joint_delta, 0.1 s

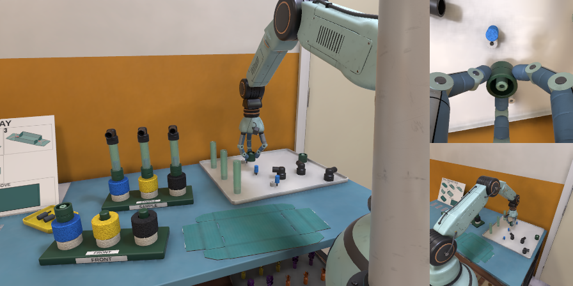R joints 16 55 69 2 51 -48, 600 -180 73, 1 0 -100, 86 51 0, 29, tips 0 -21 146, 20 11 146, -20 12 146. Torso joints 307. Base. Camera -154 449 406, 82 -50 -28, -53 -85 -3

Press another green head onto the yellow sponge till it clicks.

R485419593498488516485t500515493i481489490m518489490 B500500500
